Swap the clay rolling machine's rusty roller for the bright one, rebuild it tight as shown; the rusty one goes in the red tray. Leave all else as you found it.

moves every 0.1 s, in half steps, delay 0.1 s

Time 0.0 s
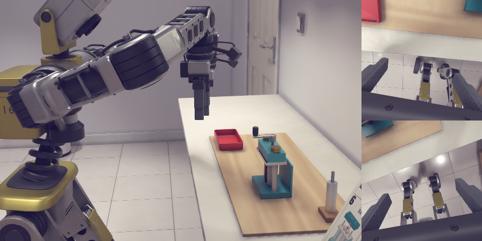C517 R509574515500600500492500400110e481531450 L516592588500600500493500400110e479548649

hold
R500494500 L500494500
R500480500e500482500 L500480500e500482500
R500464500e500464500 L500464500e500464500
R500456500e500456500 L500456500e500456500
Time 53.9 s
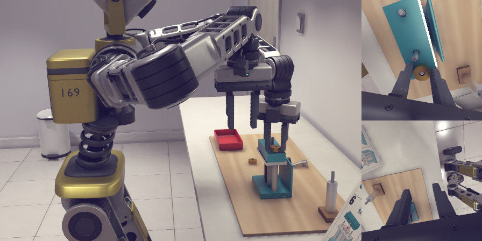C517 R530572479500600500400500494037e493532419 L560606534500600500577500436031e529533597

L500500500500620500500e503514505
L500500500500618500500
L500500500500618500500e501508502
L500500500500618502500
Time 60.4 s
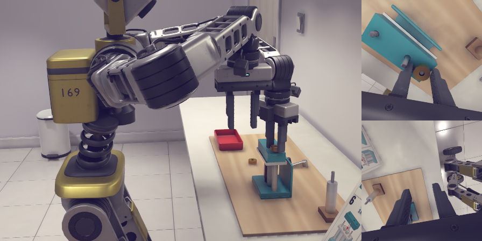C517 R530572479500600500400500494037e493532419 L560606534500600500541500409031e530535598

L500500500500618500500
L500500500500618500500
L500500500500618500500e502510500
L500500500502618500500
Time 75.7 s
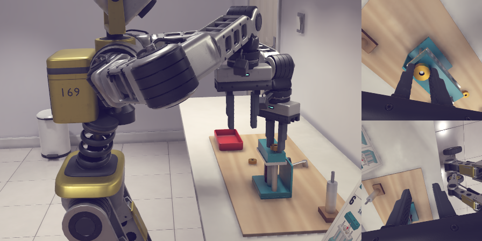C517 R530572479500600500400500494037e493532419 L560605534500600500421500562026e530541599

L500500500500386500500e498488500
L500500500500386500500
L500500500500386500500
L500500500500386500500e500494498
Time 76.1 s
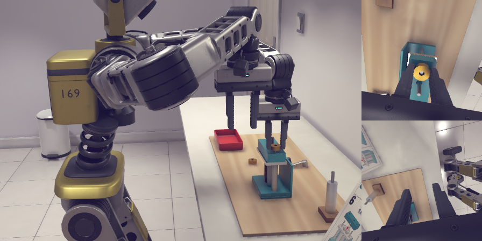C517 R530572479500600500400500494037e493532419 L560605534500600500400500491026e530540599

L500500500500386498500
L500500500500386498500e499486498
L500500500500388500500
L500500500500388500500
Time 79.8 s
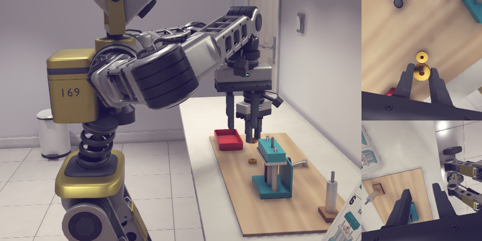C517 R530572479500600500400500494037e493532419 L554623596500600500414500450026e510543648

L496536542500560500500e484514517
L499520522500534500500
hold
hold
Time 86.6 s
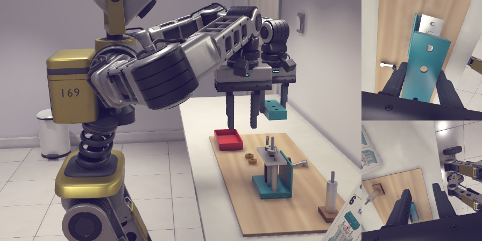C517 R530572479500600500400500494037e493532419 L562584559500600500400500494047e524527621

L524500621e466502578
L522524619e468518572
L520548612e470530565
L517572597e475538553
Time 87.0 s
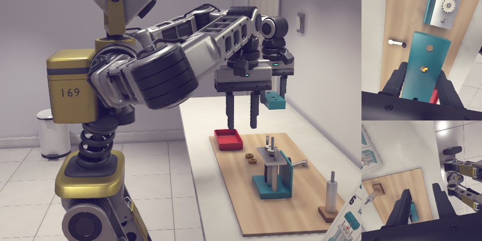C517 R530572479500600500400500494037e493532419 L566587582500600500400500494047e518528634

L515590582e482542539
L514604569e487550530
L511610563e491548520
L510610560
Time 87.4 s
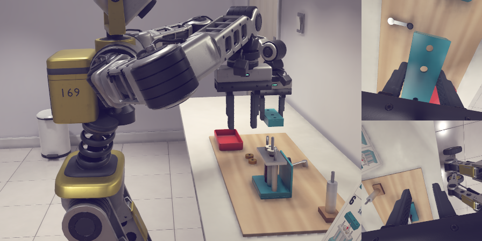C517 R530572479500600500400500494037e493532419 L569608599500600500400500494047e514538643

L510604558
L509588547
L506564534
L504532517
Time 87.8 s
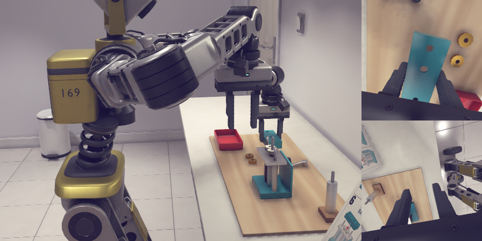C517 R530572479500600500400500494037e493532419 L571629611500600500400500494047e513549645

L501508506
L500498500
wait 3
L500498498
hold
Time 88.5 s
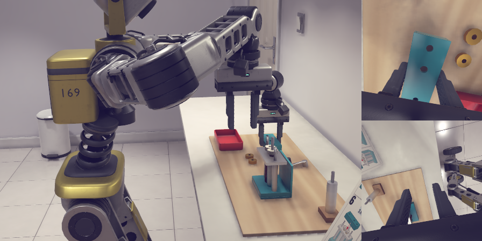C517 R530572479500600500400500494037e493532419 L571632612500600500400500494047e512551645

hold
hold
L500516498
L500532498
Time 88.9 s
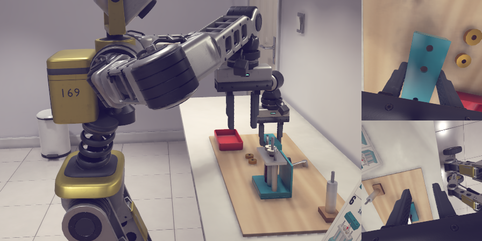C517 R530572479500600500400500494037e493532419 L572632612500600500400500494047e513551645

L500534500
L500526500
L500516500
L500508500500500500512
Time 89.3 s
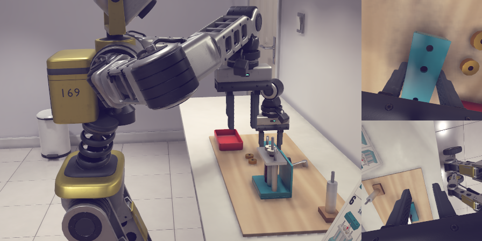C517 R530572479500600500400500494037e493532419 L572639612500600500400500494047e513555644

hold
hold
hold
L500496500
L500480500e497482505
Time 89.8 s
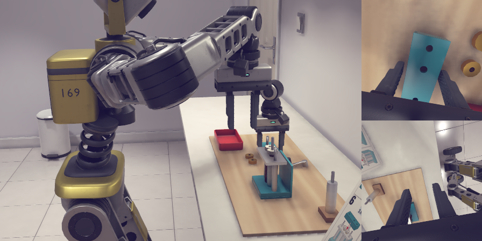C517 R530572479500600500400500494037e493532419 L572639612500600500400500494059e513555644

L500458498e496470507
L497436487
L495424470500500500493
L489422446
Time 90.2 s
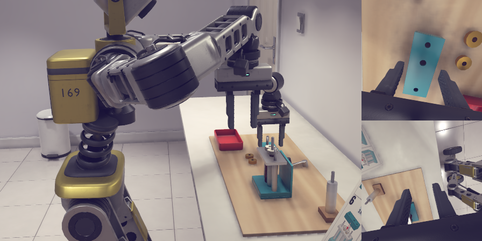C517 R530572479500600500400500494037e493532419 L571630611500600500400500494059e513550645

L486424424500500502493
L484426414e522462470
L483430411500500500497e523458464
L482436407
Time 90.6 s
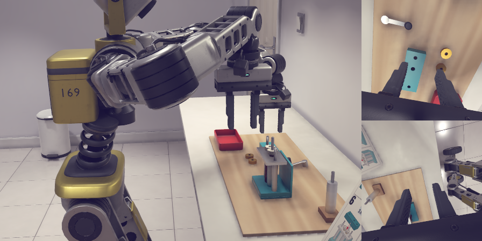C517 R530572479500600500400500494037e493532419 L568612593500600500400500494044e516539640

L481442403500500500497
L480452398
L479464394
L477478391e530482427
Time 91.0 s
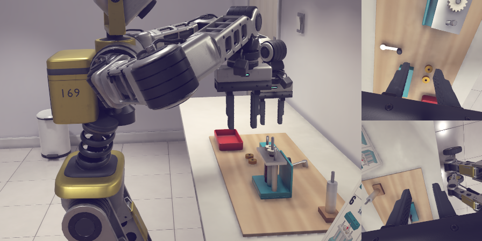C517 R530572479500600500400500494037e493532419 L564600572500600500400500494041e523535628

L479488394e527486424
L484494414e520494435
L489498437
L494500468
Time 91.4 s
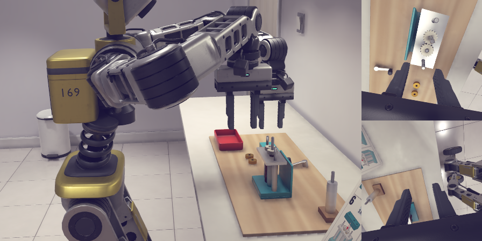C517 R530572479500600500400500494037e493532419 L560597552500600501400500494041e527533616

hold
hold
hold
hold
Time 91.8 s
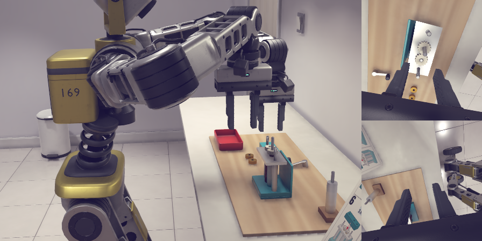C517 R530572479500600500400500494037e493532419 L559597548500600500400500494041e527533613

hold
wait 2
L501524502
L501548502
L500554500
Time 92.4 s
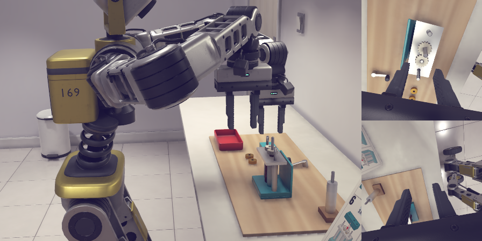C517 R530572479500600500400500494037e493532419 L559603549500600500400500494041e528536613

L500546500
L500534500
L500522500
L500512500
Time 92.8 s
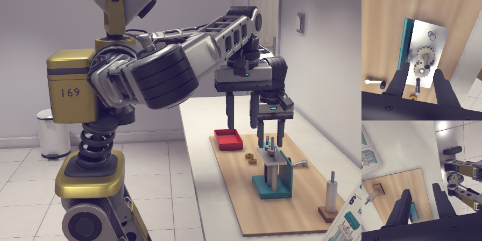C517 R530572479500600500400500494037e493532419 L559610549500600500400500494041e528540612

L500508500500500500460
hold
hold
hold
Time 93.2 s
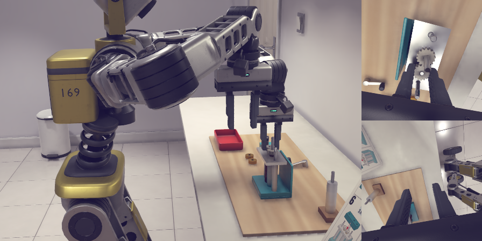C517 R530572479500600500400500494037e493532419 L559611549500600500400500494024e529541612

L500496500
L500480500e498482501
L502460500
L502444507
L504440515
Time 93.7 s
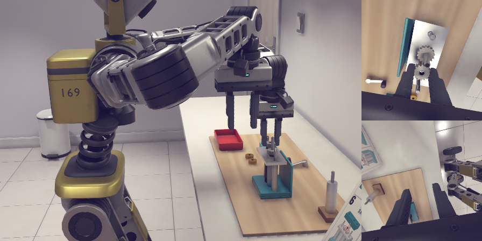C517 R530572479500600500400500494037e493532419 L559605549500600500400500494024e528536613

L513458538
L522486561
L528520573e487508546
L527550575e487520544
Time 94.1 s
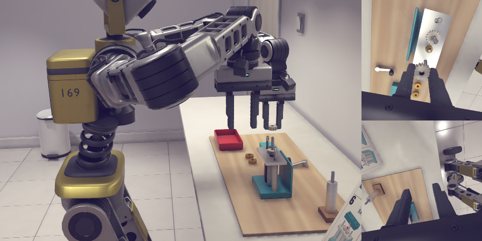C517 R530572479500600500400500494037e493532419 L563599559500600500400500494024e525535621

L525576566e491536535
L520592554e497546522
L516600543
L514600536
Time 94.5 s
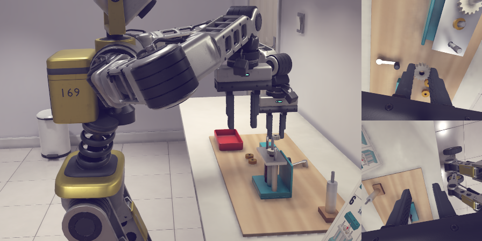C517 R530572479500600500400500494037e493532419 L567613571500600500400500494024e524541626

L509582529
L507560520
L504530509
hold
